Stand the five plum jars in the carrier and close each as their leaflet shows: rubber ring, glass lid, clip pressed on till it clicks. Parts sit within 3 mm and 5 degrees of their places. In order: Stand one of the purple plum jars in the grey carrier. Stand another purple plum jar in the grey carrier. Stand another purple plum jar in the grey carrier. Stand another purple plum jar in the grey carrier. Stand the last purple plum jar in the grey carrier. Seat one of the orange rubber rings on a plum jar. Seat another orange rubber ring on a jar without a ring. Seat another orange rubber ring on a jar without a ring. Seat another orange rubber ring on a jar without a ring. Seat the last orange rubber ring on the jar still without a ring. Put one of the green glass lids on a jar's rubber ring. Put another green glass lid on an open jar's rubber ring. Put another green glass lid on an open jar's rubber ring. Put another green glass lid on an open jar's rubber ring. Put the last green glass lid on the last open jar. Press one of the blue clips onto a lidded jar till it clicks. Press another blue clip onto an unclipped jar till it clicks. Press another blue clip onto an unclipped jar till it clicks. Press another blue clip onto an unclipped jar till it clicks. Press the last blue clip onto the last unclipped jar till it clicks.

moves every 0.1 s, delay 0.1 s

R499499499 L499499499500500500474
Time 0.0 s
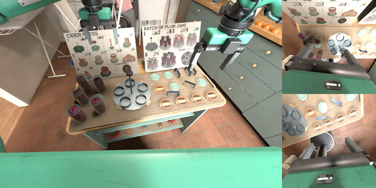C553 R563562329500600500600500503110e645522289 L458561372500600500600500503110e387521312

L496506496
L490516492
L483528488
L478537484
L476541482e473521486
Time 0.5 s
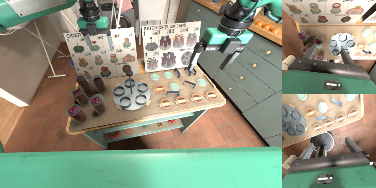C553 R562562329500600500600500503110e645522289 L453570368500600500600500502084e382524310

L476542482e475519485
L476542483e477519485
L477543483e478521485
L481536486e483519488
L488525491e490513493
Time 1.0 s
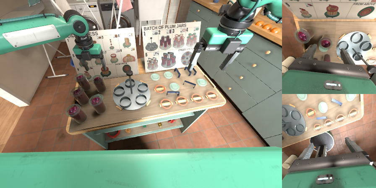C553 R562562329500600500600500503110e645522289 L441593359500600500600500503084e369535301

L494513495e496506497
L497506497
L499502498
hold
L500500499
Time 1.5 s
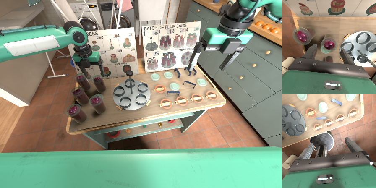C553 R562562329500600500600500503110e645522289 L438599358500600500600500502084e366539299

hold
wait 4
L500498498
hold
hold
L500500499
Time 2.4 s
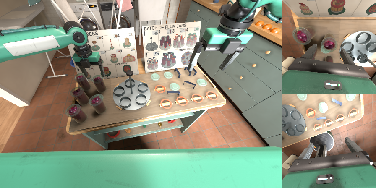C553 R562562329500600500600500503110e645522289 L438599358500600500600500503084e366539299

L500505499
L501511499
L501516498
L500517499
L500513499
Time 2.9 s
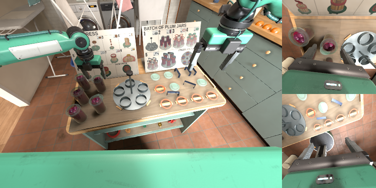C553 R562562329500600500600500503110e645522289 L438604357500600500600500503084e366541299

L500507499
L500502499
hold
L500499499500500500460
L500499499500500500460
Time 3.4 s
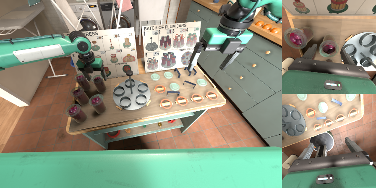C553 R562562329500600500600500503110e645522289 L438607357500600500600500503083e366543299

L500499499500500500467
hold
L501497499
L505488499
L512476500501501500500
R501499498 L527471502501502500500e517486515
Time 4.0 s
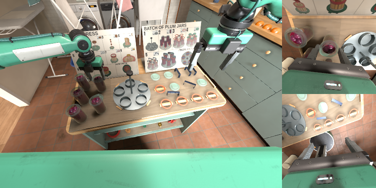C553 R562562329501600500600499503110e645522289 L440605357500600500600500502065e366542300

L540473505500503500500e528484524
L547477508500504500500e536486529
L549481510500504500500e538488528
L549483509500503500500
L548482509501503500500
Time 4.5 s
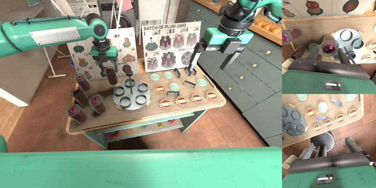C553 R563562329500600500600500503110e645522289 L462593362500600499600500496065e380535311

L549482507501503500500
L549483504501504499500e542492520
L550488498500504499500e542492517
L549494493500503500500e541496515
L545508487501503500500e537504514
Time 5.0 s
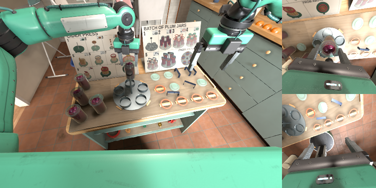C553 R563562329500600500600500503110e645522289 L488586364500600499599500490065e402530323

L539519483501503499500e529507511
L527520485500503499500
L516514489
L506510494500501500500
L500507497
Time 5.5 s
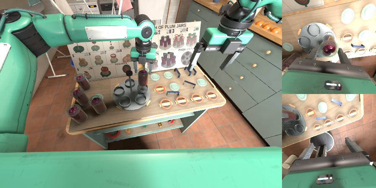C553 R562562329500600500600500503110e645522289 L504595358500600500599500486065e416533328

L499504499
hold
hold
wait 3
L498498499
hold
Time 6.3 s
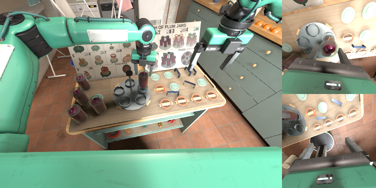C553 R562562329500600500600500503110e645522289 L505597358500600500599500485065e416534329

L498498498
hold
hold
L498503500
L498509500
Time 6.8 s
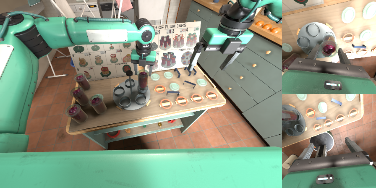C553 R562562329500600500600500503110e645522289 L504597358500600500599500485065e416534329

L498514500
L499514500
L499511499
L499507498
L499504498
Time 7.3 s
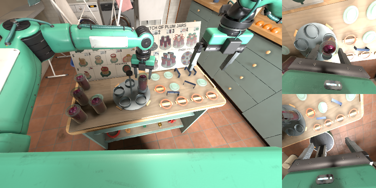C553 R562562329500600500600500503110e645522289 L504604358500600500599500485065e416538329

L499503499500500500517
hold
hold
hold
L499497499
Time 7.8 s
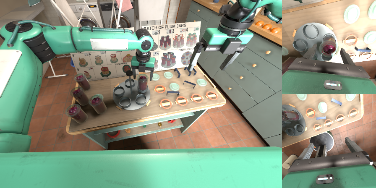C553 R562562329500600500600500503110e645522289 L504606358500600500599500485082e416539330

L499486499
L498473498e499485497
L496460497e497479495
L492452496e493477493
L481455492e484480491
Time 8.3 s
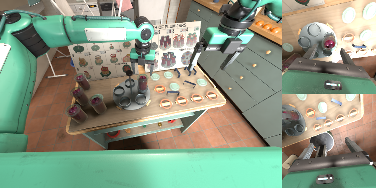C553 R562562329500600500600500503110e645522289 L503593358500600500599500485082e415533328

L469465489500500500503e472485488
L458480488e463492485
L451491489e457499482
L448498491e455504480
L448500492e455506478
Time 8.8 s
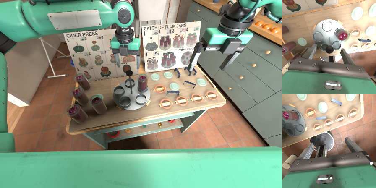C553 R562562329500600500600500503110e645522289 L484580353500600500599500485085e399526321

L449504490e458508477
L451509487e459511475
L454515482e461513474
L458518476e464514473
L464518469e465514471
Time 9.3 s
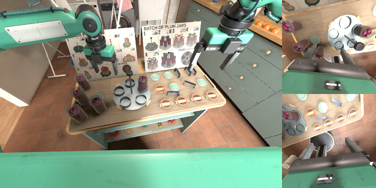C553 R563562329500600500600500503110e645522289 L458586346500600500599500485085e376531307

L471519462e469513471
L479520457e475511474
L486520457e480510478
L493517466
L497512478
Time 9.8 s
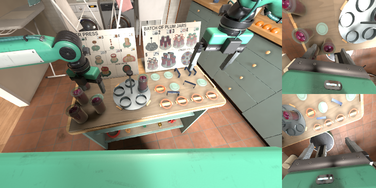C553 R563562329500600500600500503110e645522289 L446596325500600501599500485085e360537292

L499507489
L499503495
hold
hold
hold
hold
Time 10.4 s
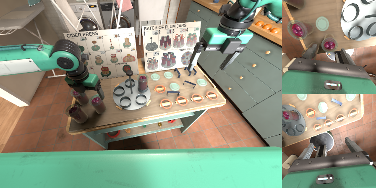C553 R563562329500600500600500503110e645522289 L445599321500600500599500485085e358539289

hold
L501499500
hold
L501500499
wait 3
L500505498
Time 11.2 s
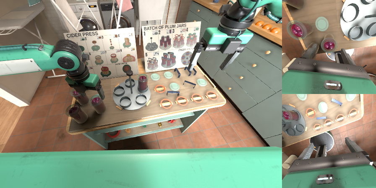C553 R563562329500600500600500503110e645522289 L446599321500600500599500485085e358539290

L501511497
L501516498
L500517499
L500513499
L500507499
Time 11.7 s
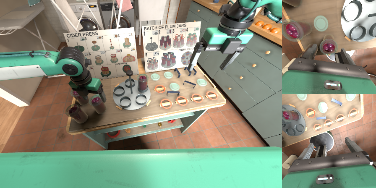C553 R563562329500600500600500503110e645522289 L446606321500600500599500485085e359542290

hold
hold
L500499499500499500460
L500499499500499500460
L500499500500500500461
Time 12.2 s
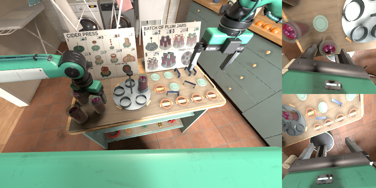C553 R563562329500600500600500503110e645522289 L446608321500600500599500486079e359543291

hold
L501498499
L505489500
L511478502
L524475506500499500500e519483521
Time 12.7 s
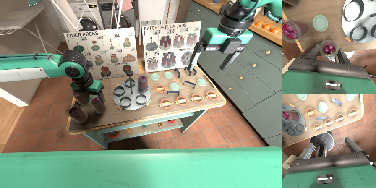C553 R563562329500600500600500503110e645522289 L447607321500600500599500486065e359543291

L537477509500498500500e530482532
L545483511500498500500e537486537
L547489511501498500500e540489536
L546492510501498499500e543492533
L546494510500498499500e543493530
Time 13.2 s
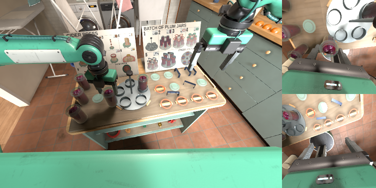C553 R563562329500600500600500503110e645522289 L466597326499600500599501489065e375535307

L546495511500498500500
L547495511500498500500
L547496511500498499500
L544497510501498499500
L534498508
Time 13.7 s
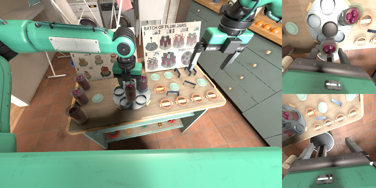C553 R563562329500600500600500503110e645522289 L491595333500600499600500492065e399532322

L522499505e523499508
L509502502500499500500e511500504
L502504499e504502502
L499503499e500504501
L499501499e499501500
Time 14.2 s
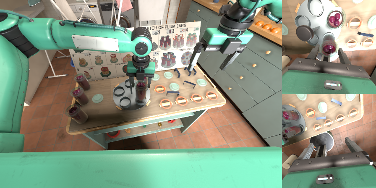C553 R562562329500600500600500503110e645522289 L502597336500600500600500494065e409532326

hold
hold
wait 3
L498498499
hold
L498498498
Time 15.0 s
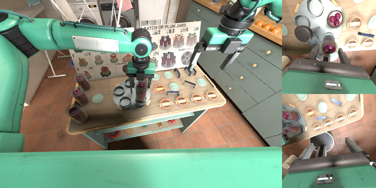C553 R562562329500600500600500503110e645522289 L501597336500600500600500494065e409532326

hold
L499498499
hold
L499501499
L500506498
L501511497
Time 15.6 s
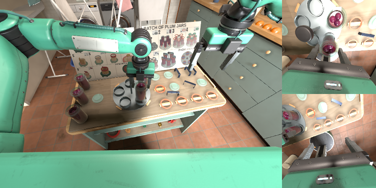C553 R562562329500600500600500503110e645522289 L501597336500600500600500494065e409532326

L500513498
L499512499501501499500
L499510498
L499506498500500500500
L499502499
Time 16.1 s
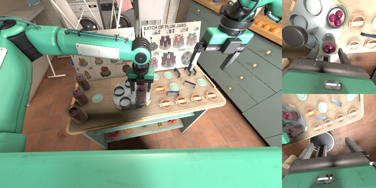C553 R562562329500600500600500503110e645522289 L502604335500600500600500494065e409536327

L499501499500500500517
hold
hold
hold
L499493500
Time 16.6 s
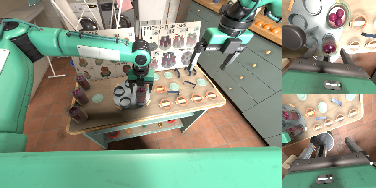C553 R562562329500600500600500503110e645522289 L502606335500600500600500494082e410537328

L498480500
L495466501
L492456504e492479493
L485454508e487478490
L475460513e479484488
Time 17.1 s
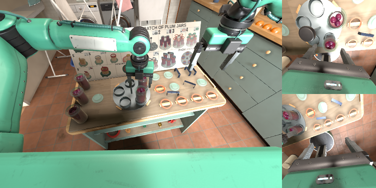C553 R562562329500600500600500503110e645522289 L500593336500600500600500494082e407531325

L465472518e472492486
L457485520e467500485
L452495519e464506484
L450499516e463508482
L449503512e464509480
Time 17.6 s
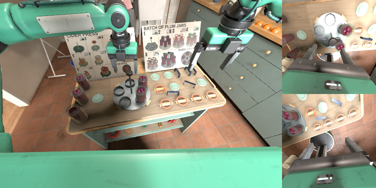C553 R562562329500600500600500503110e645522289 L481581345500600500600500494082e392527317

L449507508e464511478
L449510503e465514477
L450513499e464515474
L450514495e465513471
L451514490e467513469
